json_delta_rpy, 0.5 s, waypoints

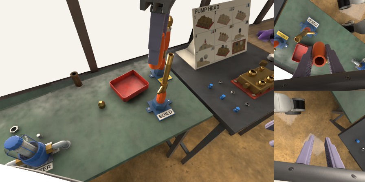R 320 -257 219, 0 0 -100, 99 -14 0, 30. L 437 29 303, -1 0 -100, -99 15 1, 34. Base. Head 12 50. Camera 145 16 503, 63 13 -77, 21 -98 0

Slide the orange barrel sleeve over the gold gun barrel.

{"right": {"position": {"x": 0.1, "y": 0.1, "z": -0.1}, "rotation": {"roll": 0.1, "pitch": 0.0, "yaw": 0.0}}, "left": {"position": {"x": 53.5, "y": -40.4, "z": 20.8}, "rotation": {"roll": -0.1, "pitch": -0.4, "yaw": 0.1}, "grip": 0.22}}
